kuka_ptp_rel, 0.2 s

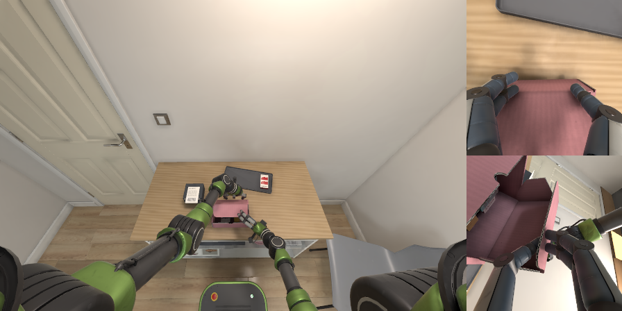R joints -6 -15 76 91 -19 -138, 472 -49 160, 64 76 10, -47 28 84, 0, tips 0 -7 144, 12 8 146, -12 6 145. L joints -18 29 42 42 -60 79, 609 -13 87, 18 1 -98, -12 -99 -3, 83, tips 0 51 145, 12 -49 147, -12 -49 147. Torso joints 808. Base. Camera 111 -1 1032, 67 -1 -74, -1 -100 0

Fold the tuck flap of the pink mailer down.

R: PTP_REL {A1 -0.24, A2 -0.04, A3 -0.04, A4 0.99, A5 0.42, A6 -0.88}
L: GRIP(81.0)
L: SET_thumb({thumb_x 0.0, thumb_y -2.4, thumb_z 1.2})
L: SET_middle({middle_x 0.0, middle_y 1.6, middle_z -0.7})
